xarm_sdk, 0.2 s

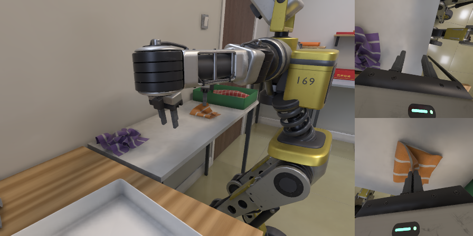R 432 -212 61, -5 9 -99, 47 -88 -11, 3. L 306 250 123, -1 -24 -97, -100 1 1, 42. Base. Camera -150 805 413, 57 -75 -35, -79 -61 1
right.set_servo_cartesian([431.7, -211.6, 61.0, -173.8, 0.2, 28.0])
right.set_gripper_position(20)
left.set_servo_cartesian([305.6, 249.7, 123.3, 179.6, -13.9, -90.3])
left.set_gripper_position(328)
base.move(0.0, 0.0, 0.0)

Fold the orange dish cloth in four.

right.set_servo_cartesian([437.7, -220.4, 62.1, -172.5, 0.2, 36.5])
right.set_gripper_position(0)
